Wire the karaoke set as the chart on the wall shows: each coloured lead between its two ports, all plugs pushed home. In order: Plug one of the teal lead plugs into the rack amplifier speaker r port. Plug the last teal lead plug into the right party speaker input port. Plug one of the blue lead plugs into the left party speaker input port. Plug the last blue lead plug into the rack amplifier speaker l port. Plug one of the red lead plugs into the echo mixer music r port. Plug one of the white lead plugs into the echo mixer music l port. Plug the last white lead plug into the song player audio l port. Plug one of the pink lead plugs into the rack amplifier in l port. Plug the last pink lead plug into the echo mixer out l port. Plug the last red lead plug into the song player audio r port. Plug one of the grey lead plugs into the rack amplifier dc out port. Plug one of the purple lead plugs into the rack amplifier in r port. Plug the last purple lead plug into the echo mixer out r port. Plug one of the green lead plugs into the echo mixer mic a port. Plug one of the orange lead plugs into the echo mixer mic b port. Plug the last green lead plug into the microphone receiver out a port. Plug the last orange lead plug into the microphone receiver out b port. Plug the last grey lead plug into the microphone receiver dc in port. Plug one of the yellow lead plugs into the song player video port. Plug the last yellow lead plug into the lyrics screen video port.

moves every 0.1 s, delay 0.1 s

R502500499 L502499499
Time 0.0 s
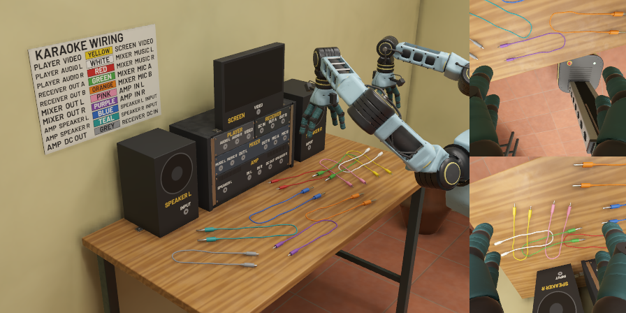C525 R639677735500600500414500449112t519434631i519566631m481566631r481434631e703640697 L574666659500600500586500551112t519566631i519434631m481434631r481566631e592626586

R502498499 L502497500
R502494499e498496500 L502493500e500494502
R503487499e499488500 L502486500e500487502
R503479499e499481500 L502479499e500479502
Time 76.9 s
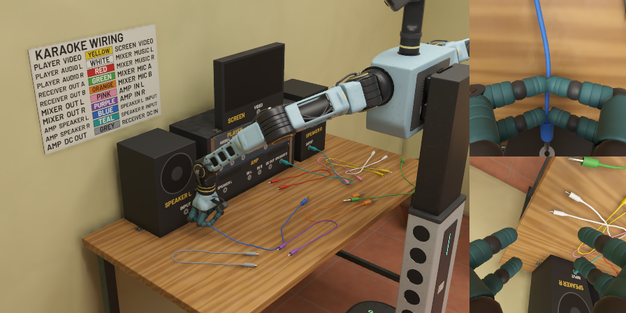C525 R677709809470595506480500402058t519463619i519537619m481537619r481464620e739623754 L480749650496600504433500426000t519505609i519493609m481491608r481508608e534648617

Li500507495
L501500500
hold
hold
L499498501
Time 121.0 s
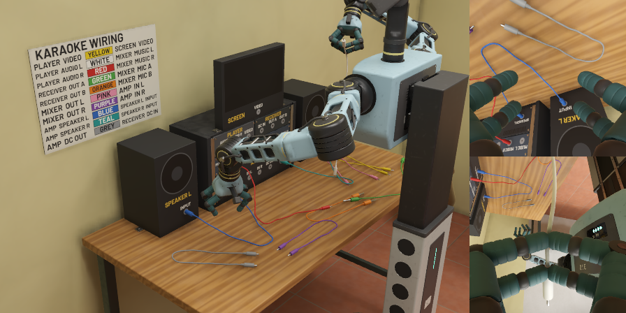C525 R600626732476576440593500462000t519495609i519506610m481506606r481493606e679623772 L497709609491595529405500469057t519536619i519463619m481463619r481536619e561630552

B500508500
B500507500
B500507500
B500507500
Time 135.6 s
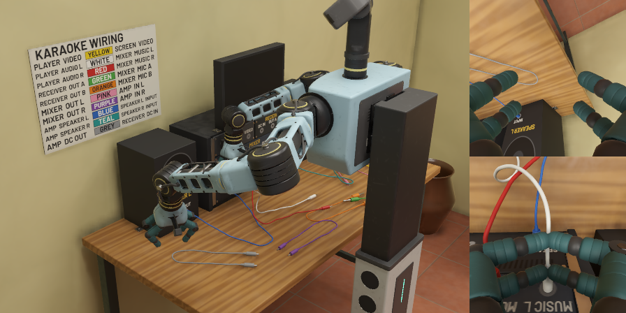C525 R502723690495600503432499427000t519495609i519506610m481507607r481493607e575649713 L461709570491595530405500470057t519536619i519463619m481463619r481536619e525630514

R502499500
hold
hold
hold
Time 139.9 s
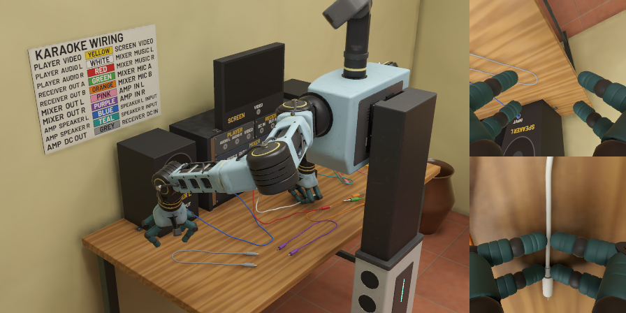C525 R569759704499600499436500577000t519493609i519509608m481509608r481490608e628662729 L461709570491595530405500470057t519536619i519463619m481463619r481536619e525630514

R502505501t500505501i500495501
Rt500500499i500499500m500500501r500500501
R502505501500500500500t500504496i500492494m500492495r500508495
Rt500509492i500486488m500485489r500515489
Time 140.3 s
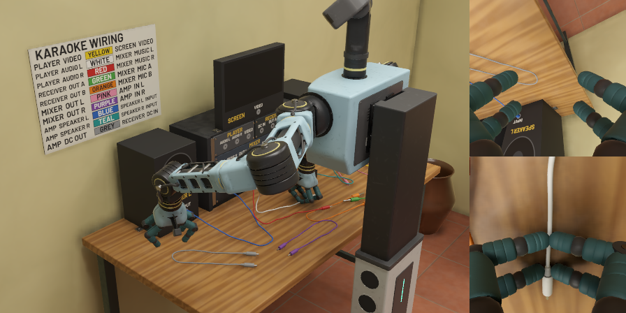C525 R569759704499600499436500577000t519494609i519508609m481510608r481489608e628662729 L461709570491595530405500470057t519536619i519463619m481463619r481536619e525630514

Rt500512490i500482484m500482485r500518485
R503501500
R503497500r500516487
R503491501t500509493i500485488m500486489r500514490
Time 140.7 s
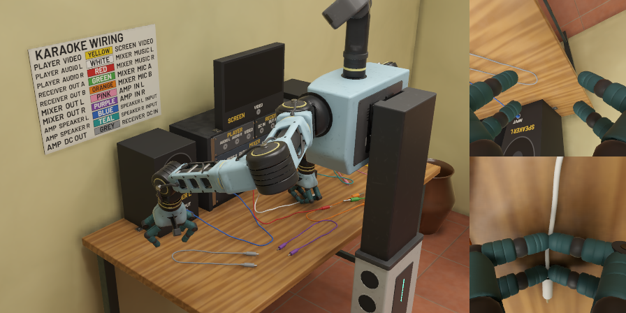C525 R568759704499600499436500577000t519495607i519507607m481507607r481493606e628662729 L461709570491595530405500470057t519536619i519463619m481463619r481536619e525630514

R502483501t500508494i500487490m500489492r500511492
R496470498500496500500i500488490m500490492r500510492
R486456493500490500500t500506496i500491494m500493495r500507495e494483508
R474446487501479499500i500490493m500492495r500508495
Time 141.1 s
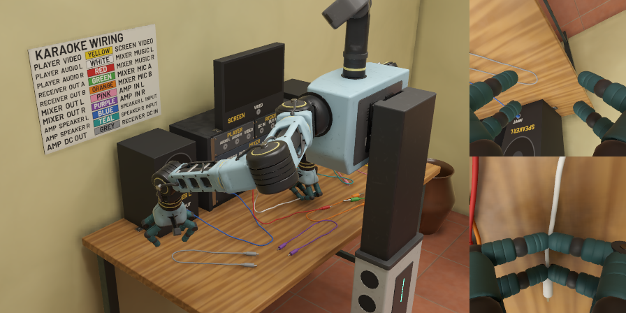C525 R568753704499600499434500575000t519495608i519507608m481506607r481493607e629658730 L461709571491595529405500470057t519536619i519463619m481463619r481536619e525630514

R462442482501468499500t500508495i500488491m500490493r500510493
R455441479501459499500t500509493i500486489m500488491r500512491
R452442478501454499500t500510491i500485486m500486488r500514488
R451442477502452499500t500511490i500483484m500485486r500515486
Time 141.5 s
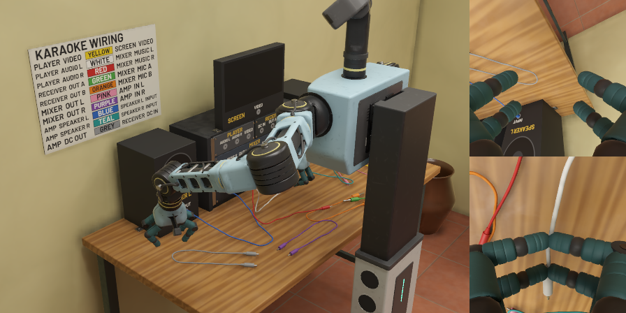C525 R558737699499600500415499553000t519495608i519507608m481506608r481493608e622654732 L461709570491595529405500470057t519536619i519463619m481463619r481536619e525630514

R451443478502452499500t500512489m500484485r500516485e446477496
R451443479502452499500t500512490i500482484e447475493
R451443481502452500500e449471490
R451444482502452500500
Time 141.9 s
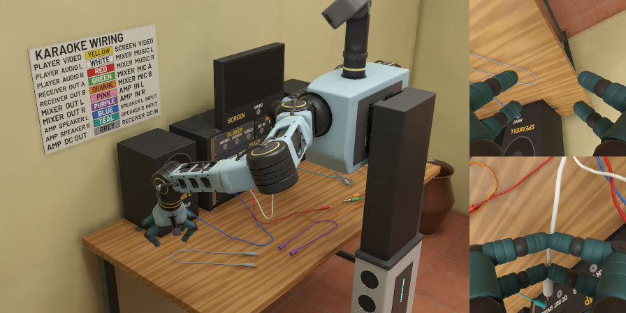C525 R541718693500600502400500501000t519495608i519507608m481506608r481493608e605648732 L461709570491595529405500469057t519536619i519463619m481463619r481536619e525630514

R449445483502452501500
R449459489501455501500
R449482498501459501500
R457504505501468501500
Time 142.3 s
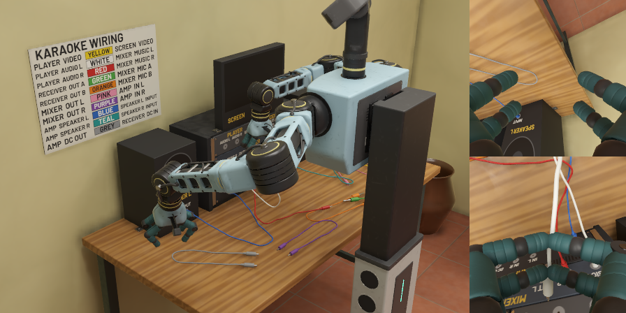C525 R524700687498600504414500449000t519495608i519507608m481506608r481493608e589639727 L461709570491595529405500470057t519536619i519463619m481463619r481536619e525630514

R470517509501480502500
R484518508501490502500
R494512506
R500506503500499501500
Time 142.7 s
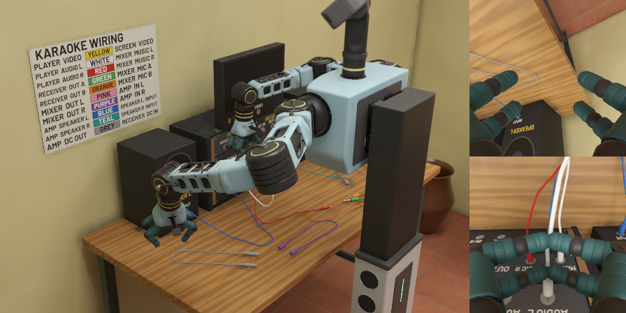C525 R511703689497600503432500427000t519495608i519507608m481506608r481493608e582640722 L460709570491595529405500470057t519536619i519463619m481463619r481536619e525630514

Rt500511491i500484486m500485487r500515487
Rt500508493i500487490m500489491r500511491
Rt500506496i500491494m500493495r500507495
hold
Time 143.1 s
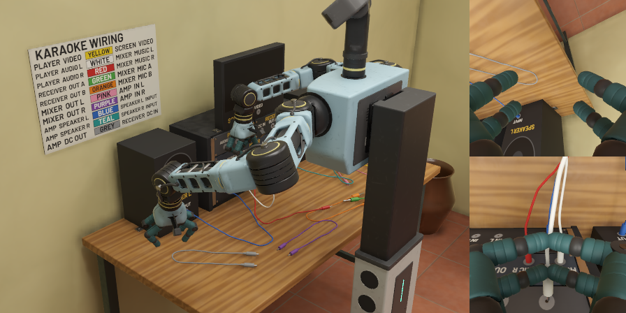C525 R511704690496600503433500426000t519495609i519507608m481506608r481493608e582641722 L461709570491595530405500470057t519536619i519463619m481463619r481536619e525630514

hold
hold
hold
hold
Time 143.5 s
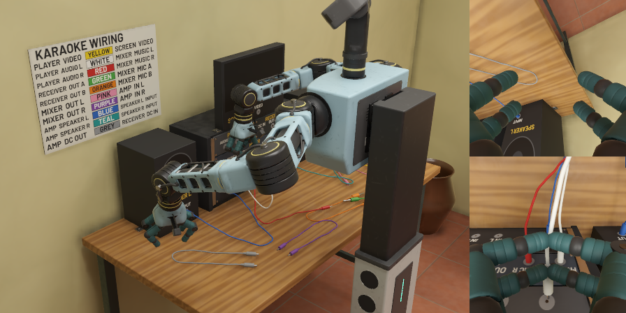C525 R511705690496600503433500426000t519495609i519507609m481507608r481493608e582641722 L461709570491595530405500470057t519536619i519463619m481463619r481536619e525630514

hold
R501500501
R500500503
R498501505
R497501506500501501500
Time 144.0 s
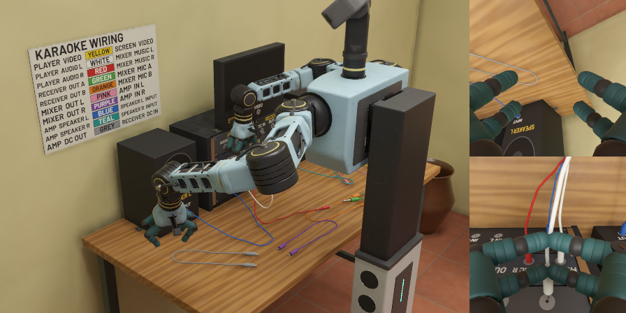C525 R511705690496600503433500426000t519495609i519507609m481507608r481493608e582641722 L461709570491595530405500470057t519536619i519463619m481463619r481536619e525630514

R497501506
R497500505
R497498505
R497496504
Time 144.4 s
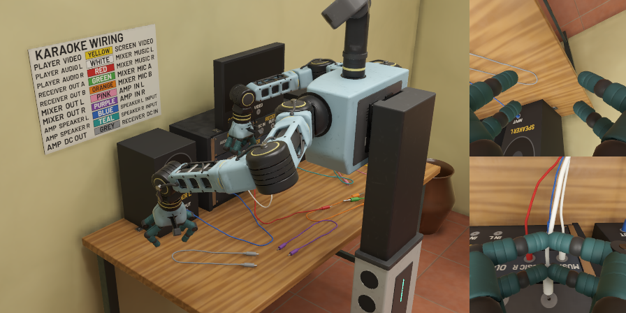C525 R509705692496600503432500427000t519495609i519507609m481507608r481493608e582641721 L461709570491595529405500470057t519536619i519463619m481463619r481536619e525630514

R496496504
R496497505t500507494i500490492m500491493r500509493
R495498506t500508493i500488490m500489491r500510491
R494499508t500509493i500486489m500488490r500512490
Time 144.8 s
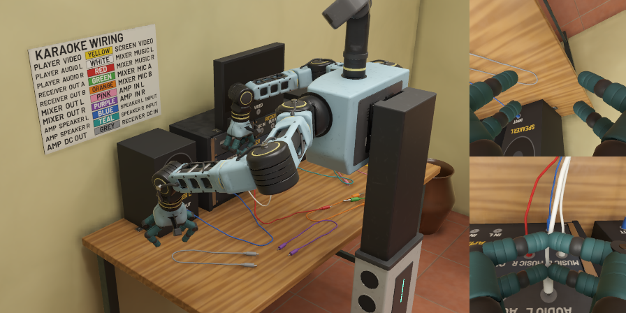C525 R508704693496600503432500427000t519495609i519507609m481507608r481493608e581641721 L461709570491595530405500470057t519536619i519463619m481463619r481536619e525630514

R494499507t500510491i500485487m500486488r500514488
R493499508t500511490i500483485m500485486r500515486
R492499510t500512489i500482483m500483484r500517484
R491500510
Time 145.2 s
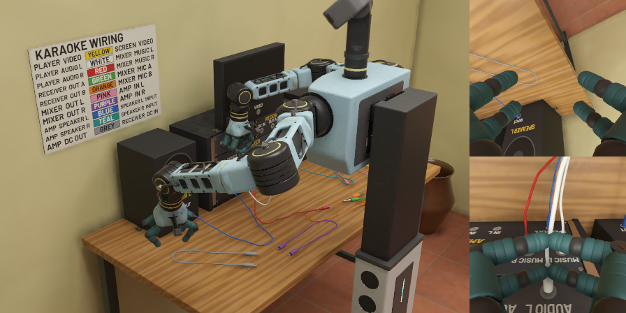C525 R507704694496600503432500426000t519495609i519507609m481507609r481493608e580641720 L461709570491595530405500470057t519536619i519463619m481463619r481536619e525630514

R493500508
hold
R495500507
R497500505
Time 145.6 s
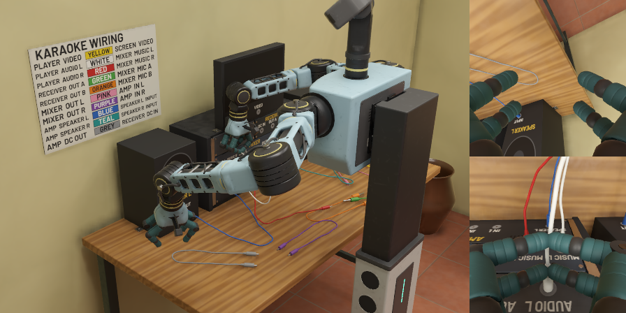C525 R506704694496600504432500427000t519495609i519506609m481507609r481493608e579641720 L462709570490595530405500470057t519536619i519463619m481463619r481536619e525630514

R499500504
R500500503
R501500502
hold
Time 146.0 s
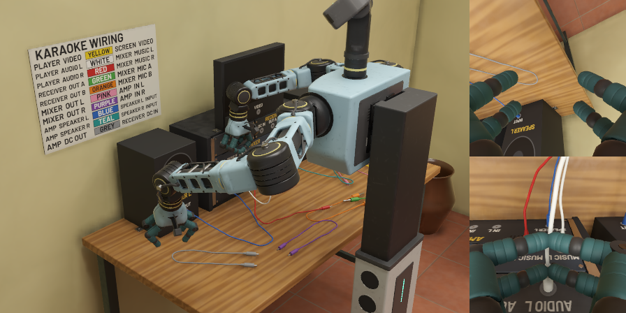C525 R507704694495600504432499427000t519495609i519506609m481507609r481493608e580641720 L461709570491595530405500470057t519536619i519463619m481463619r481536619e525630514

hold
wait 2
R500500502t500509491i500486486m500486486r500513487
Rt500497497i500499495m500499495r500501495
Rt500485500i500513500m500513500r500487500
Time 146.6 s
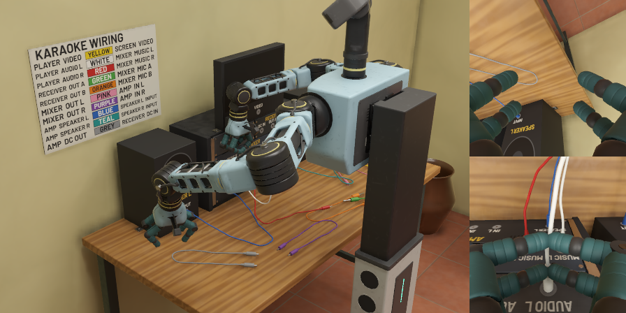C525 R507704694495600503432499427000t519495609i519506608m481507608r481493608e580641720 L461709570491595530405500470057t519536619i519463619m481463619r481536619e525630514

R501499502t500481501i500518501m500518501r500483501
R505493498t500482502i500519503m500519503r500482503e499493501
R512486494500501500500t500492501i500510502m500511502r500490502
R529481496500508500500i500504500m500504500r500496501
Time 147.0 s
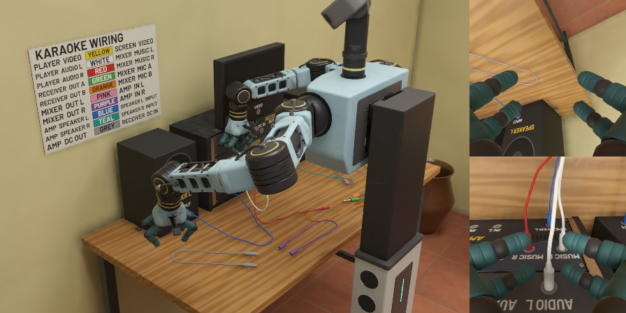C525 R507702694495600504432500427033t519475609i519524609m481524609r481476609e581639721 L460709571491595529405500470057t519536619i519463619m481463619r481536619e525630514

R546482503500517499500
R556497519499531499500m500499500
R559515533499542499500
R559529544499550499500
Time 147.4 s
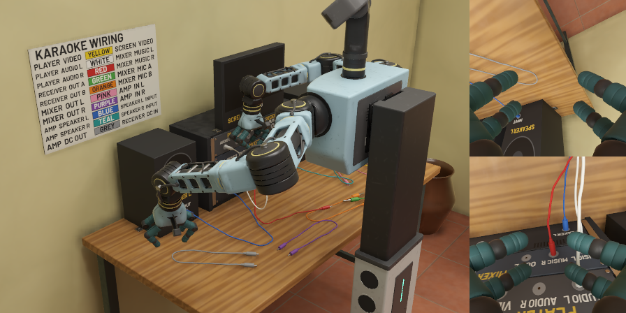C525 R520699697496600504418499443033t519475609i519525609m481525609r481475609e589638727 L461709570491595530405500470057t519536619i519463619m481463619r481536619e525630514

R558535549499554499500e559511519
R557537551499555499500
R557537552499555499500
R557537554499555499500
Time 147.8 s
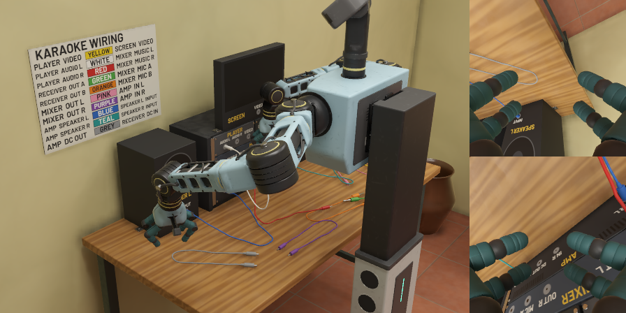C525 R541712715500600504400499509033t519475609i519525609m481524609r481475609e613643735 L461709570491595530405500470057t519536619i519463619m481463619r481536619e525630514

R558537555499555500500
R561534554499555500500
R565531551500554500500
R572524545500554500500e559492491
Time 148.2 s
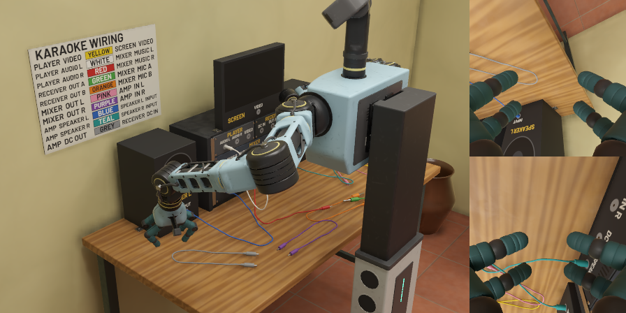C525 R558723730501600502420500560033t519475609i519525609m481524609r481475609e628645735 L461709570491595530405500470057t519536619i519463619m481463619r481536619e525630514

R578518539500554500500e560487487
R582512534500554501500
R585508530500554501500
R587507529500555500500
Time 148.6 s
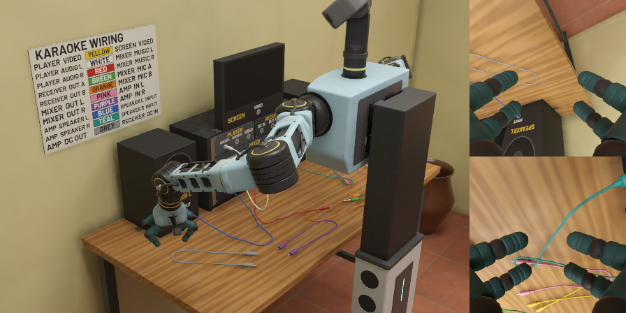C525 R583729743502600500470500595033t519475609i519525609m481524609r481475609e648642731 L461709570491595530405500470057t519536619i519463619m481463619r481536619e525630514

R589506529500555500500
R590507528500555500500
R590509528501553500500
R583519525501549500500
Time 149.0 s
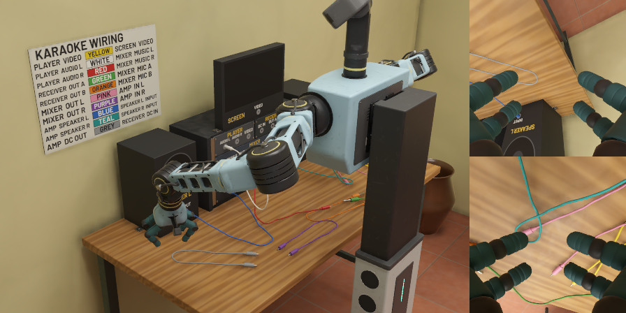C525 R616732754501600499539500592033t519475609i519525609m481524609r481475609e668633719 L461709570491595530405500470057t519536619i519463619m481463619r481536619e525630514

R572528521501543500500
R549532514501529500500
R526530508501516500500
R510521502
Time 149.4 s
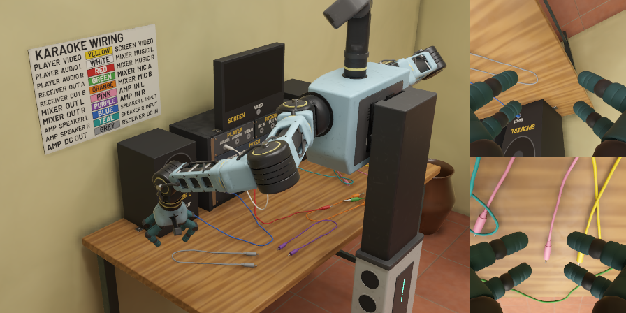C525 R634740759500600499570501571033t519475609i519525609m481524609r481475609e670632717 L461709570491595530405500470057t519536619i519463619m481463619r481536619e525630514

hold
hold
hold
hold
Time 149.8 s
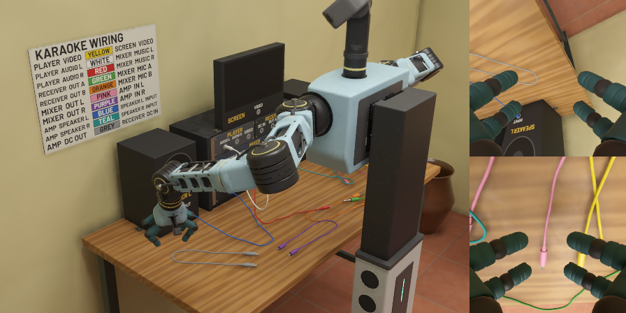C525 R636744759500600500573500569033t519475609i519525609m481524609r481475609e669633719 L461709571491595529405500470057t519536619i519463619m481463619r481536619e525630514

hold
hold
R498499500
hold
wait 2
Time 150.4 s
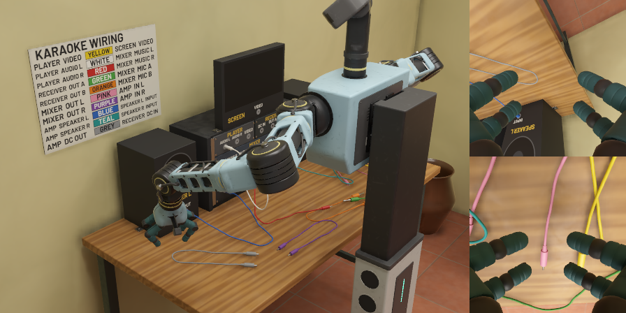C525 R635744759500600500572500569033t519475609i519525609m481524609r481475609e668633719 L461709570491595529405500470057t519536619i519463619m481463619r481536619e525630514

R500500499
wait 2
R509503523
R516507542500501500500
R517517537500505500500
